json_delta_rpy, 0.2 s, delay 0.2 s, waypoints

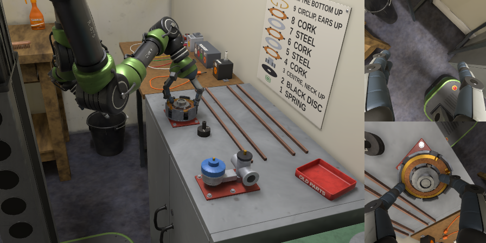R 423 79 965, -2 1 -100, -79 61 2, 82, tips 0 -49 144, 12 34 145, -12 66 146. L 145 509 738, 33 33 -88, 63 -77 -5, 126, tips 0 75 145, 12 -74 147, -12 -74 147. Base. Camera 101 -938 1500, 26 82 -50, 96 -29 2

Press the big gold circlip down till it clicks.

{"right": {"position": {"x": 0.6, "y": 0.2, "z": 6.2}, "rotation": {"roll": 0.0, "pitch": -0.4, "yaw": 0.4}, "grip": 0.66, "thumb": {"thumb_x": 0.0, "thumb_y": -1.5, "thumb_z": -1.0}, "index": {"index_x": 0.0, "index_y": -2.8, "index_z": 1.7}, "middle": {"middle_x": 0.0, "middle_y": 0.4, "middle_z": 0.4}}, "left": {"position": {"x": -0.3, "y": 0.0, "z": 0.0}, "rotation": {"roll": 0.6, "pitch": -0.3, "yaw": -0.4}}, "base": {"forward": 0.0, "left": 0.2, "turn_left": 0.0}}
